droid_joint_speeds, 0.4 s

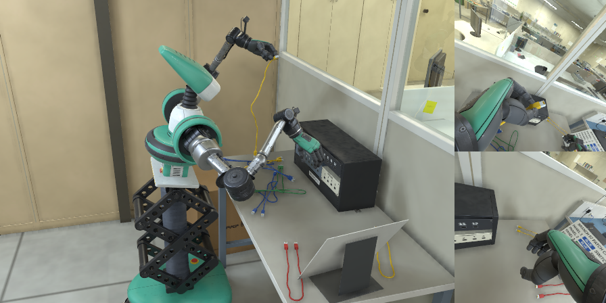R joints 54 71 -18 124 -123 102 -106, 487 -343 1051, 13 15 -98, 77 -64 0, 40, tips 15 19 124, 21 74 125, 4 74 125, -13 75 122, -28 77 109. L joints 125 51 -57 106 -90 76 -73, 462 73 1379, 24 -86 -45, -95 -30 6, 1, tips 17 -36 124, 17 -59 125, 7 -45 63, -10 -43 56, -22 -42 51. Torso joints 211. Base. Camera -201 -1743 1776, 22 89 -41, 97 -24 0

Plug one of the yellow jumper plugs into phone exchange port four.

[0.00, 0.00, 0.00, 0.00, 0.00, 0.00, 0.00, 0.58, 0.000, 0.000, 0.000, 0.000, 0.000, 0.000, 0.000, 0.000, 0.000, 0.000, 0.000, 0.000, 0.000, 0.000, 0.000, -0.02, 0.01, 0.00, 0.00, 0.00, -0.02, -0.04, 1.00, 0.000, 0.000, 0.000, 0.000, 0.000, 0.000, 0.000, 0.000, 0.000, 0.000, 0.000, 0.000, 0.000, 0.000, 0.000, 0.000, 0.000, 0.000, 0.000]
